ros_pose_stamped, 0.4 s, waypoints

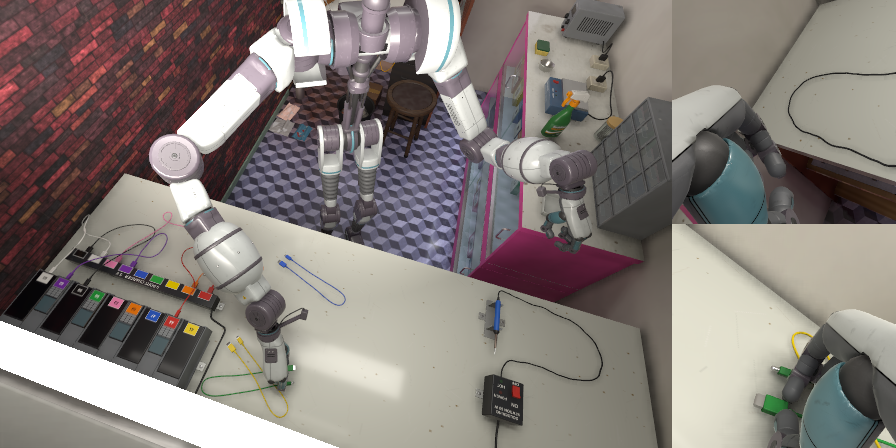R 786 -407 1, 4 10 -99, 97 -25 2, 1, tips 25 42 132, 27 74 134, 9 54 87. L 620 482 203, 0 1 -100, -94 -34 -1, 2, tips 24 -42 133, 27 -75 135, 9 -54 93. Base. Camera 930 -333 1102, -48 15 -86, 22 98 5
right_pose: {position: {x: 0.7864, y: -0.4070, z: 0.0012}, orientation: {x: -0.788, y: -0.613, z: -0.048, w: 0.025}}
right_gripper: {position: 0.0011}
right_thumb: {thumb_x: 0.0246, thumb_y: 0.0424, thumb_z: 0.1323}
right_index: {index_x: 0.0270, index_y: 0.0735, index_z: 0.1338}
right_middle: {middle_x: 0.0089, middle_y: 0.0544, middle_z: 0.0868}
left_pose: {position: {x: 0.6205, y: 0.4822, z: 0.2033}, orientation: {x: -0.820, y: 0.572, z: 0.002, w: 0.006}}
left_gripper: {position: 0.0024}
left_thumb: {thumb_x: 0.0239, thumb_y: -0.0417, thumb_z: 0.1329}
left_index: {index_x: 0.0269, index_y: -0.0749, index_z: 0.1355}
left_middle: {middle_x: 0.0090, middle_y: -0.0540, middle_z: 0.0928}
base: {forward: 0.0000, left: 0.0000, turn_left: 0.000}

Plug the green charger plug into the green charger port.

right_pose: {position: {x: 0.7858, y: -0.4076, z: 0.0037}, orientation: {x: -0.788, y: -0.613, z: -0.042, w: 0.030}}
right_gripper: {position: 0.0006}
right_thumb: {thumb_x: 0.0246, thumb_y: 0.0454, thumb_z: 0.1313}
right_index: {index_x: 0.0270, index_y: 0.0715, index_z: 0.1338}
right_middle: {middle_x: 0.0089, middle_y: 0.0539, middle_z: 0.0863}
left_pose: {position: {x: 0.6213, y: 0.4818, z: 0.2026}, orientation: {x: -0.820, y: 0.572, z: 0.003, w: 0.006}}
left_gripper: {position: 0.0026}
left_thumb: {thumb_x: 0.0238, thumb_y: -0.0415, thumb_z: 0.1329}
left_index: {index_x: 0.0261, index_y: -0.0749, index_z: 0.1348}
left_middle: {middle_x: 0.0090, middle_y: -0.0540, middle_z: 0.0934}
